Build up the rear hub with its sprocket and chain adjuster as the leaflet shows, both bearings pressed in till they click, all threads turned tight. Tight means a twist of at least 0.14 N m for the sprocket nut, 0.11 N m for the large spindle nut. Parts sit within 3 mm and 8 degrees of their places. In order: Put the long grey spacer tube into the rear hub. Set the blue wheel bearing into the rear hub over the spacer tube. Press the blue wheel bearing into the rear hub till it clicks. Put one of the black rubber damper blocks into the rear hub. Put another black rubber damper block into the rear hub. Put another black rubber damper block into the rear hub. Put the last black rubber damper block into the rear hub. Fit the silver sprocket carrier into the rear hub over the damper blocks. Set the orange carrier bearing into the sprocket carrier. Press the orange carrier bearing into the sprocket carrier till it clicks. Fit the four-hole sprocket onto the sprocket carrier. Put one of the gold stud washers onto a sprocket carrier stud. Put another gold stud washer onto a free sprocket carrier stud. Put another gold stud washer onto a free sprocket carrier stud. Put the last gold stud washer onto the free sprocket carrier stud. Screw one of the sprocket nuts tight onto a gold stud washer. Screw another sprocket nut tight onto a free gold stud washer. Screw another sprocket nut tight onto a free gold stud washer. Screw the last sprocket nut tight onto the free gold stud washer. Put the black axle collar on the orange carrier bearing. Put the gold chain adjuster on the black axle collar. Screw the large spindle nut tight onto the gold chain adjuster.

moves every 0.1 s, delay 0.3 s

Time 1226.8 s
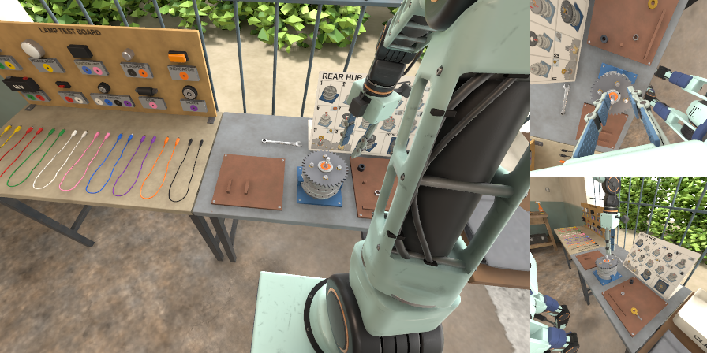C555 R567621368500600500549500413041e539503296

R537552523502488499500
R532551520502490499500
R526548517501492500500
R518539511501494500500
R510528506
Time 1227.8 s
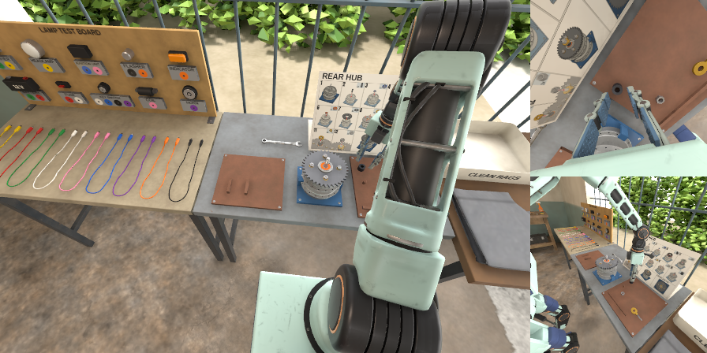C555 R596661385500600499573500432041e560533329

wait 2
R500510501
R500519502
R500521502
R501515502
R500508500
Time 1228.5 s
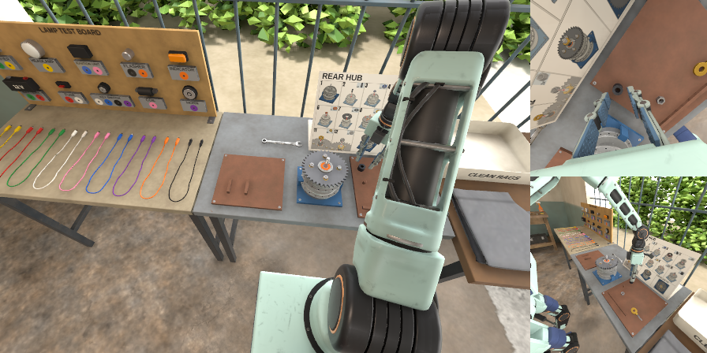C555 R596663386500600499573500432041e561535331

R500503500
hold
R500500500500500500482
hold
hold
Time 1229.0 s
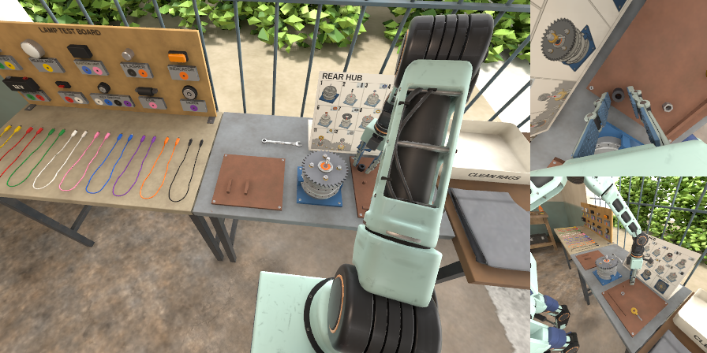C555 R596669386500600500573500432041e561538333

hold
hold
hold
hold
hold
R500489500
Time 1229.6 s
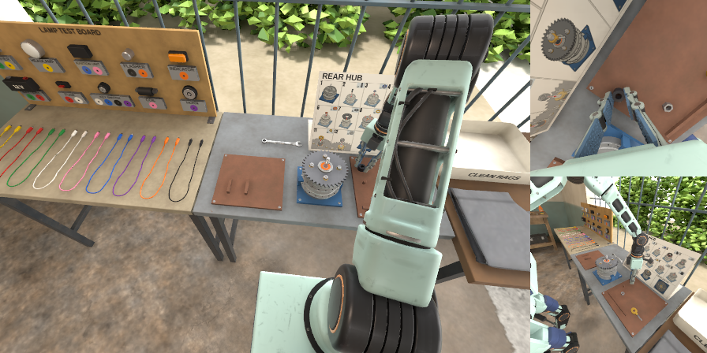C555 R596669386500600500573500432025e561538333

R499477499
R495463498
R490454496
R482449493
R474449489
R465454486
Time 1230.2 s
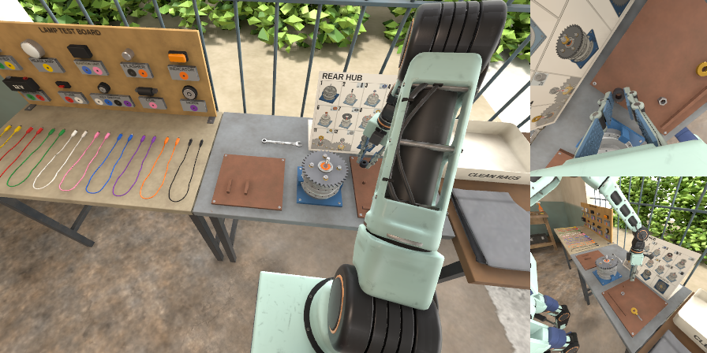C555 R595657386500600500573500432025e558529327

R459460484
R454467482
R452473480
R453481481
R458489483
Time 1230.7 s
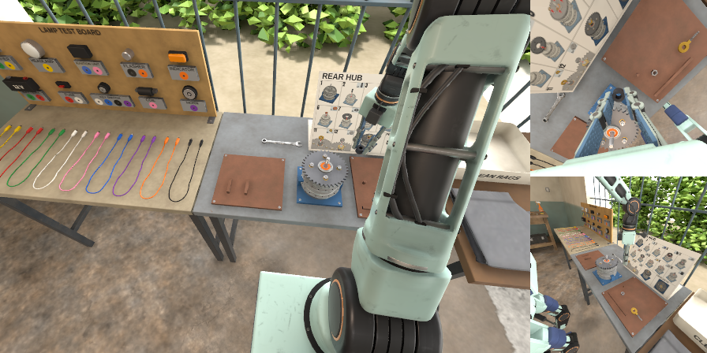C555 R580634380500600501573500432025e548514314

R469497488
R480501492
R490502496
hold
hold
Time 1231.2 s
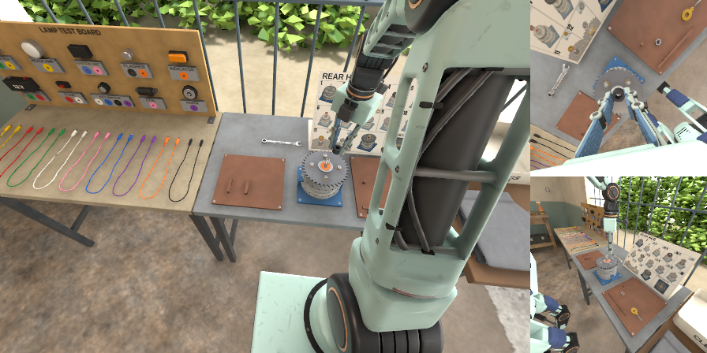C555 R557625371500600500573500432025e538505300

hold
hold
hold
hold
R499501500
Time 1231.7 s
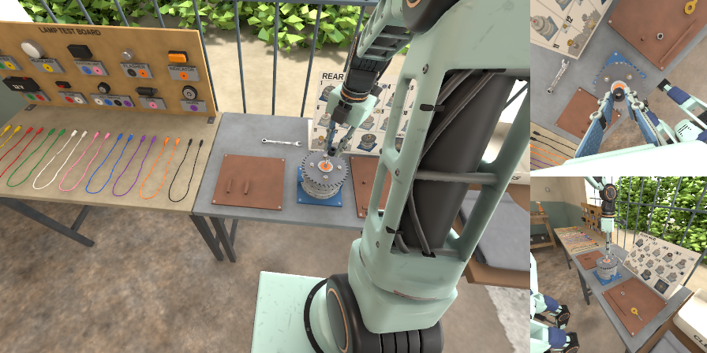C555 R555626370500600500573500432025e538505300

R498503498
R498504497
R498504497
R497504498
R497504497
R498505497
R499505499
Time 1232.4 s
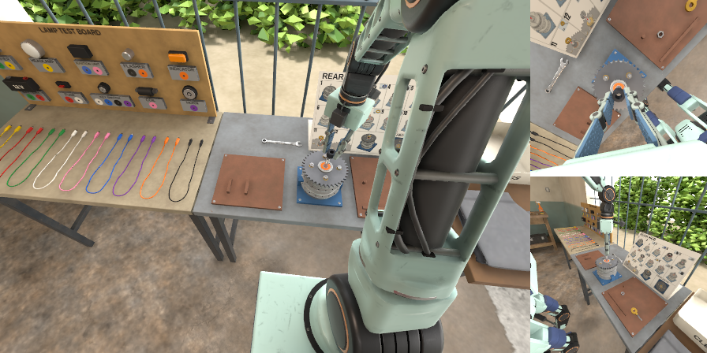C555 R554628369500600500573500432025e537505300

R500505500
R500505500
hold
hold
hold
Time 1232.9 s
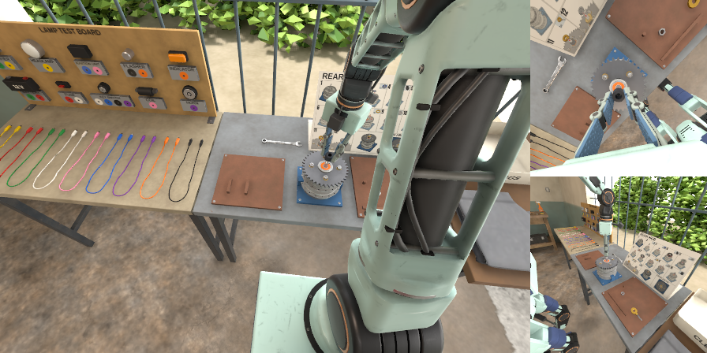C555 R553630368500600500573500432025e537505301

R500511500
R500521500
R500523501
R500517500
R500509500
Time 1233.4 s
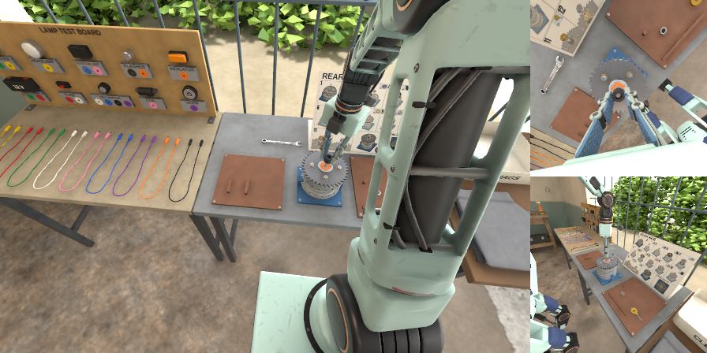C555 R553635368500600500573500432025e537507304

hold
hold
R500500500500500500510
R500500500500500500509
hold
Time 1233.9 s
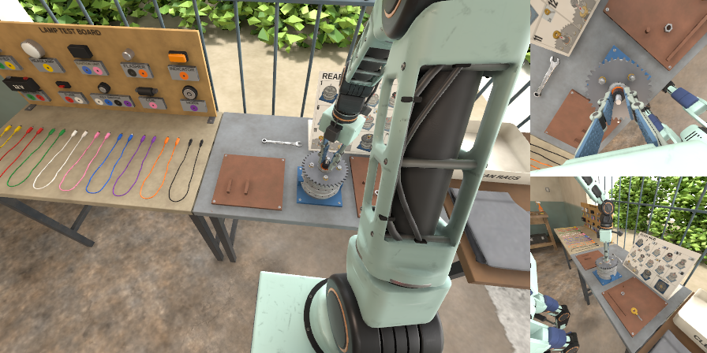C555 R553640368500600500573500432025e537508307

hold
hold
hold
R500488500
R502476499500499500500
R511469497500495500500
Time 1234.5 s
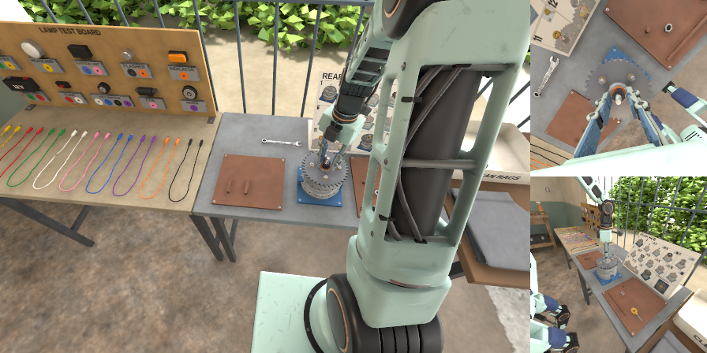C555 R553640368500600500573500432035e537508306

R523471495500490500508
R541485493500483500500
R556501489500476500500
R561514488500471500500
R561518488500468500500
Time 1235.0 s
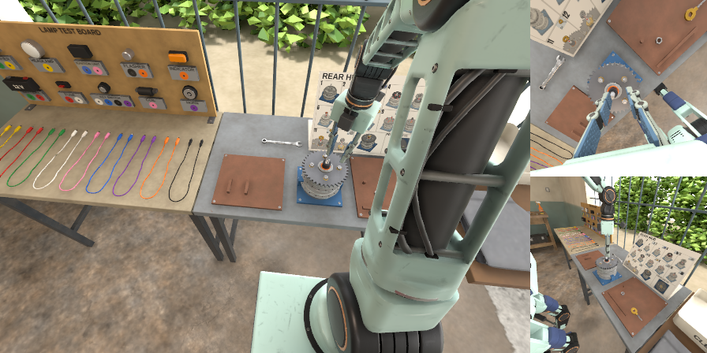C555 R563627366500600500583500444041e541504299

R560521488500466499500
R559524488500465499500
R558526488501465500500
R557528488501465500500
R557531488501466499500
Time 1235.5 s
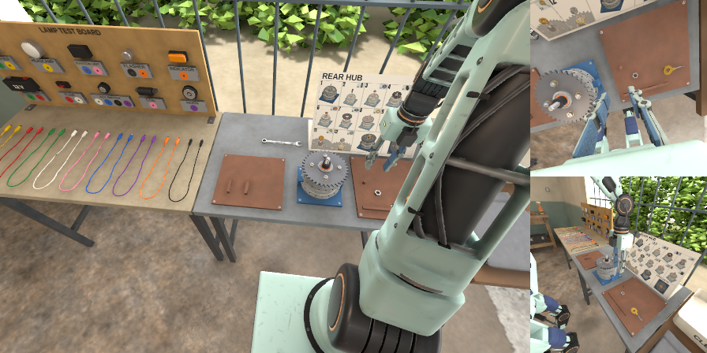C555 R596637359500600499600500500043e559509304

R553532490501469499500
R547534491500473499500
R538533492500478499500
R524528495501485499500
R513521497501491499500
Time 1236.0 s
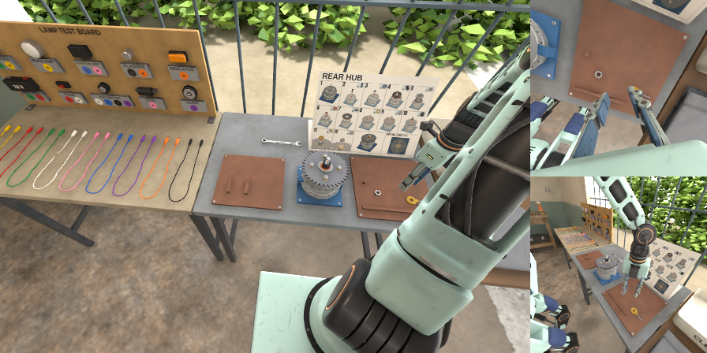C555 R625654353499600499583501556043e582522307

R505511500
hold
hold
hold
hold
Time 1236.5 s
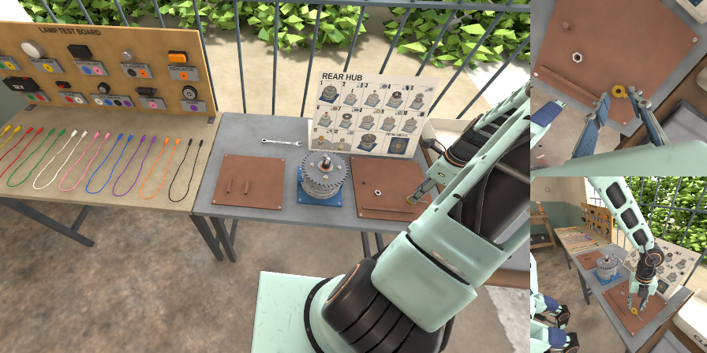C555 R632664351500600500573500568043e590529308

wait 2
R500508499
R500516498
R500517498
R500513499
R500507500
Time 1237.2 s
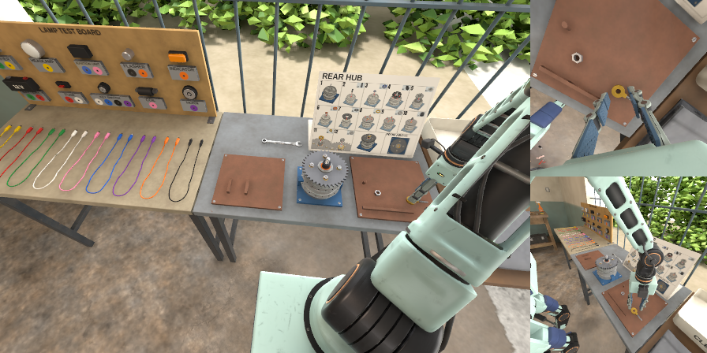C555 R632665351500600500574500568043e590530309

hold
hold
R500500500500500500485
hold
hold
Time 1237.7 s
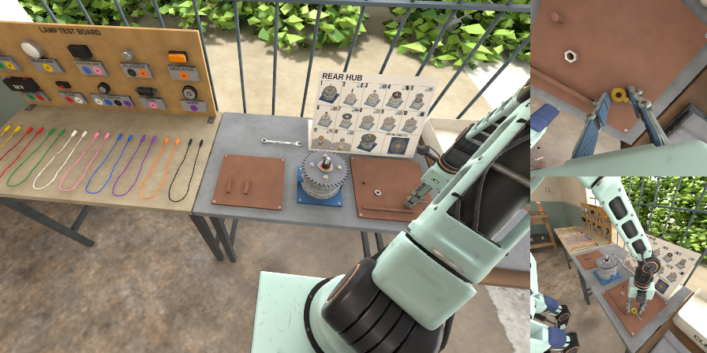C555 R632670351500600500574500568043e592533310

hold
hold
hold
R498488500500501500496
R496476501500503500500
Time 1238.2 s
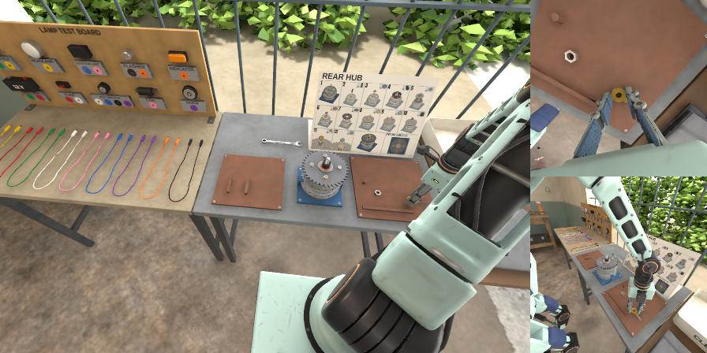C555 R632670351500600500574500568031e592533310

R487463503500506500500
R475458506500508500500
R463457509499511500500
R455460511499513500500
R451464513499515501500
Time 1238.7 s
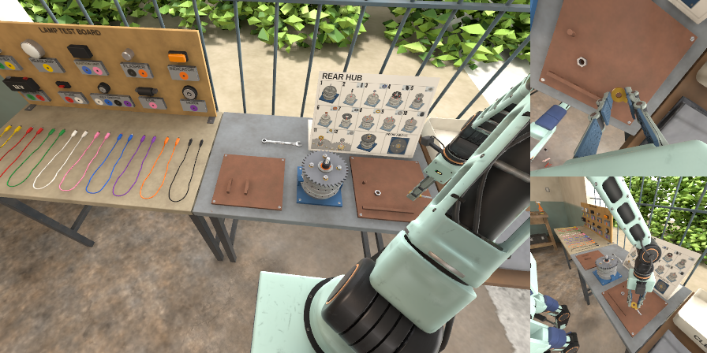C555 R626656352500600500579499562031e584523306

R448468513499515501500
R446472514500516501500
R445474514500516501500
R444476514500516501500
R443479515499516501500
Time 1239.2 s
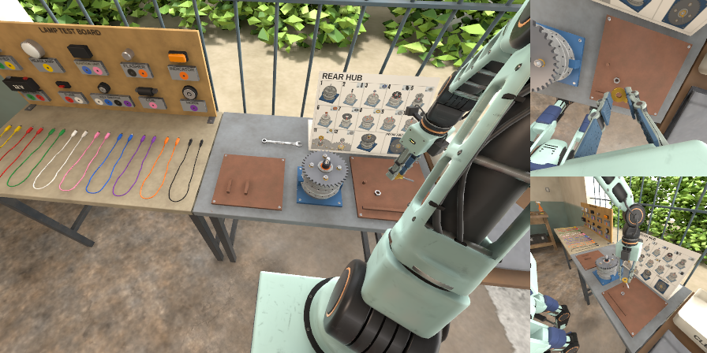C555 R600637359501600500593499538031e563510302

R442481515499515500500
R443485515500514500500
R446490513500512501500
R453496512500509501500
R467503509500506501500e486502506
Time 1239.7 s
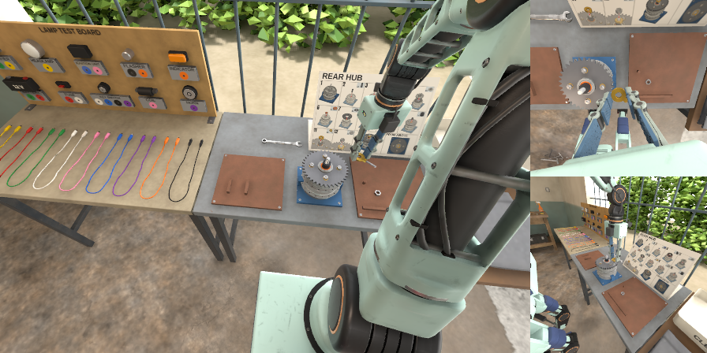C555 R569626367501600500600499510031e547505299

R480508506500504501500
R492507503
hold
hold
R500499500
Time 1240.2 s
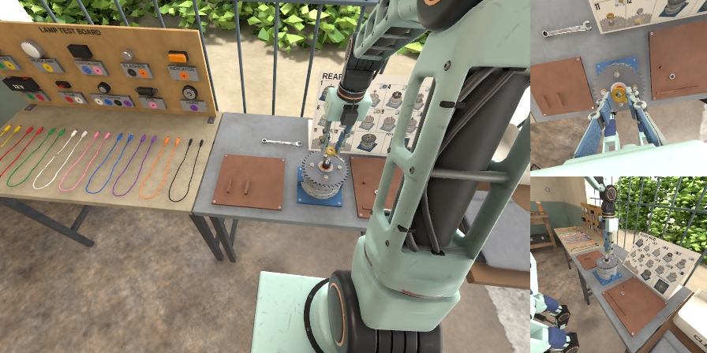C555 R553627371500600499600500499031e541505301

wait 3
R500501499
R500503497
R500504496500499500500
R500503495
R500503495500499500500
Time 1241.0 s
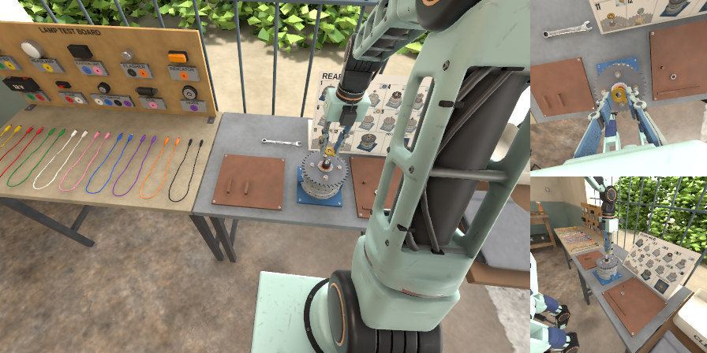C555 R553627371500600500600500499031e541505301

R500504495500499500500
R500504496500498500500
R500504497
R500504498
R499505499
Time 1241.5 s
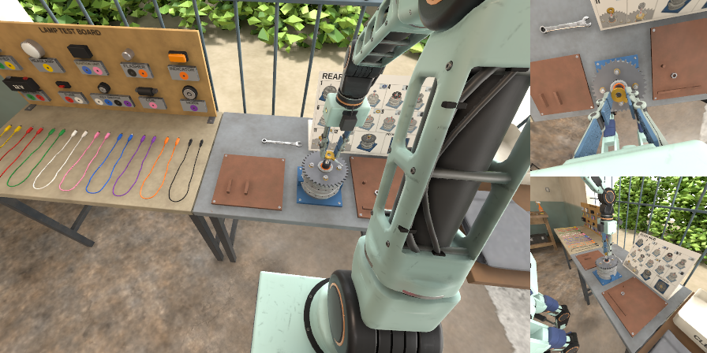C555 R553630369500600500600500501031e542505300

R499505500
R500503501
hold
hold
hold
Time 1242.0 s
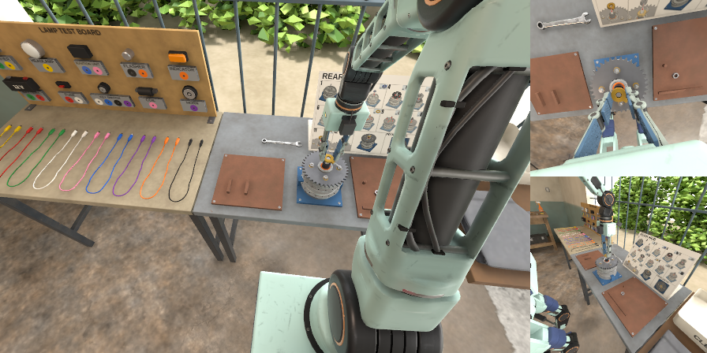C555 R553632368500600500600500502031e542506301

R500505500
R500511500
R500512500
R500508500
R500504500
hold
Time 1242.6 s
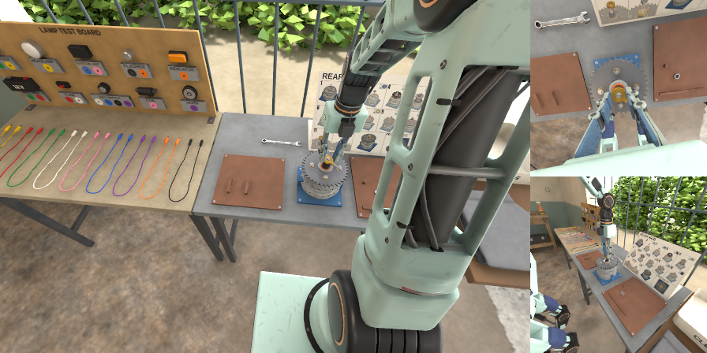C555 R553635368500600499600500502031e542507303

hold
R500501500500500500510
R500501500500500500509
hold
hold
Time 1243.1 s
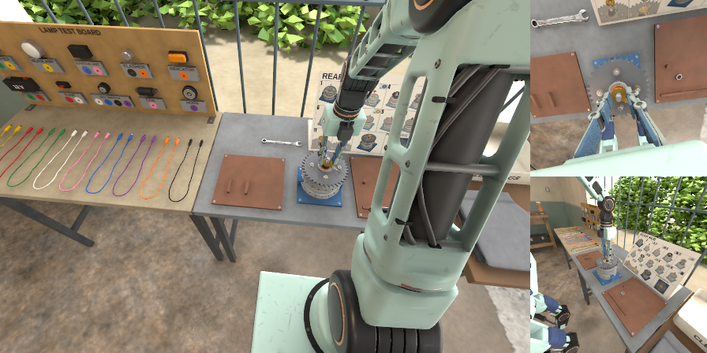C555 R553637368500600500600500502031e542507304

hold
hold
R500487500
R503476499500498500489
R520474496500490500500
R539482492500479500500
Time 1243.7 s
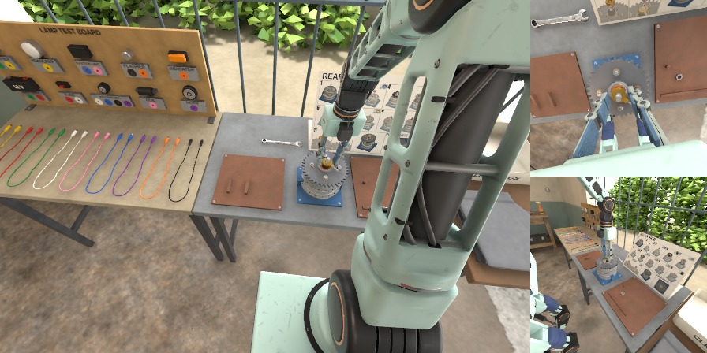C555 R553635368500600500600500502040e542506303

R554497490500469500500
R560512489500463500500
R561524489500458500500
R557530489500456499500
R553537490501456499500
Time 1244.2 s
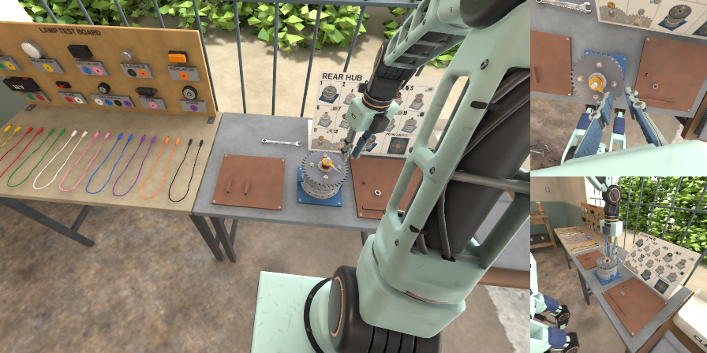C555 R574630364500600500590500544029e551505299

R546543492501458500500
R536548493500463499500
R525547495501470499500
R512537498501480499500
R505525499501488499500
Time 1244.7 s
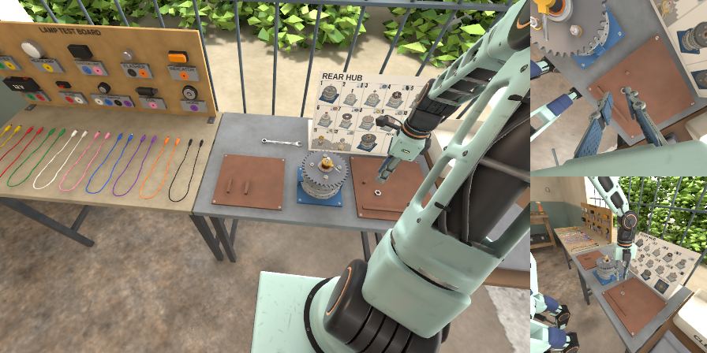C555 R600651359499600499534501594029e572516306

R501513501
R500504500
R500500500500500500500
hold
hold
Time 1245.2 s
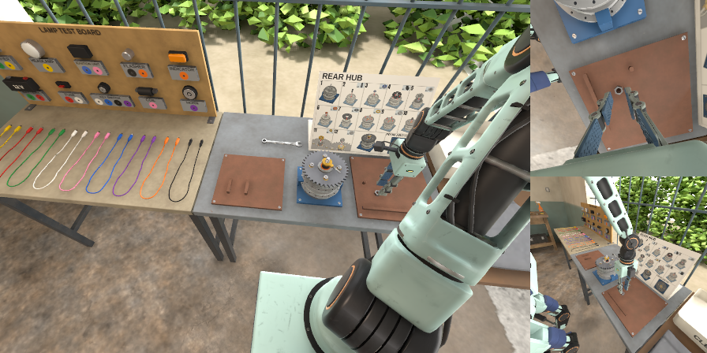C555 R604663358500600500514500599029e579523310

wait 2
R499508500
R499516500500501500500
R500518501
R501514501
R500508500
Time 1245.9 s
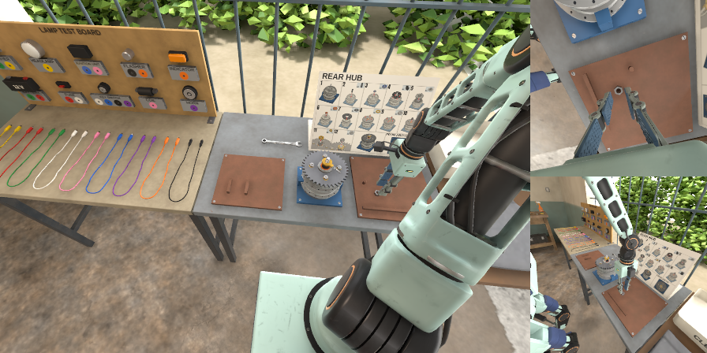C555 R604664358500600500514500599029e580523311

hold
hold
R500499500500500500487
hold
hold
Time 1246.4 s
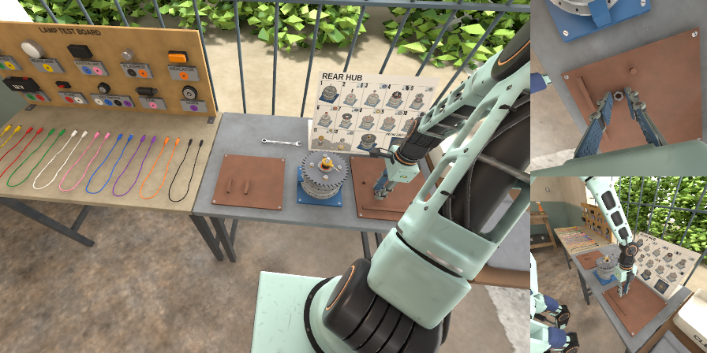C555 R604670358500600500514500599029e581527314

hold
hold
R501500500500500500497
R500500500500500500497
R500500500500500500497
R500500500500500500497
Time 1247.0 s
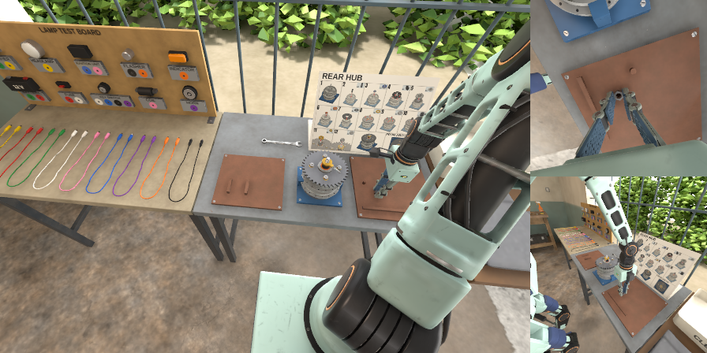C555 R604670358500600500514500599019e581527313

R500498500500499500497
R500488499500496500497
R498475500500491500497
R491461501500480500497
R484451502500469500497
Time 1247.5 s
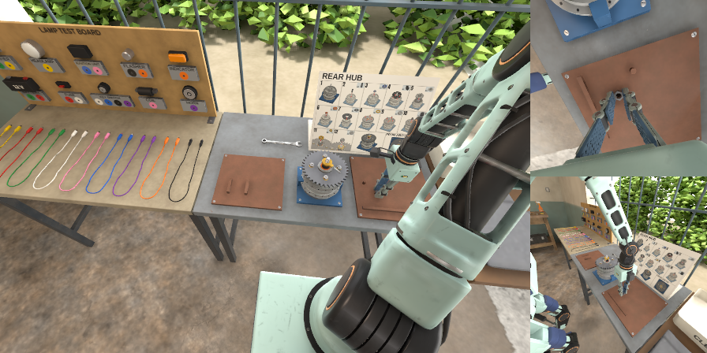C555 R604668358500600500512500599019e581526312

R473448503500460500497
R464450505500453500500
R456456506499450500500
R452462507499449500500
R447469508499449500500
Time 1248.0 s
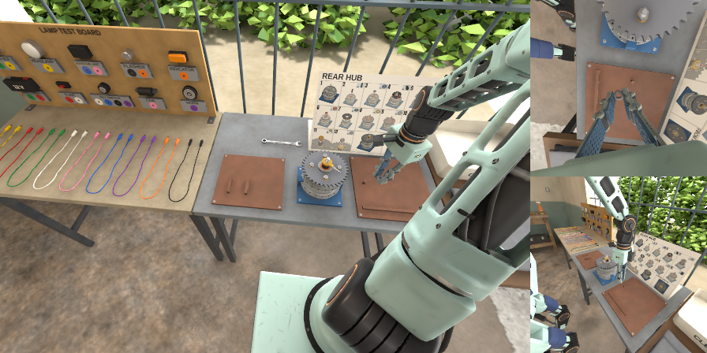C555 R592643360500600501452499588019e573512298

R444473509499451501500
R445481508499458501500
R450489507500466501500e499500501
R463499506500477501500e510505504
R478505504500486501500e513508507
